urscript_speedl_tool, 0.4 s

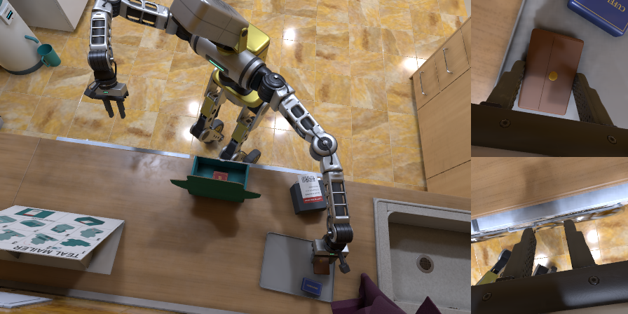R -394 948 543, 3 90 -43, -99 9 12, 34. L 379 1098 35, -1 93 -36, -100 0 4, 57. Base. Camera 1120, 5 93 37, 100 -5 0

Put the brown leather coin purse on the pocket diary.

speedl(in_tool([0.000, 0.000, 0.000, 0.00, 0.00, 0.00]), a=5) # right
rq_move(175) # right
speedl(in_tool([0.005, 0.003, -0.062, 0.00, 0.00, 0.02]), a=5) # left
rq_move(146) # left
set_base([0.000, 0.000, 0.000])
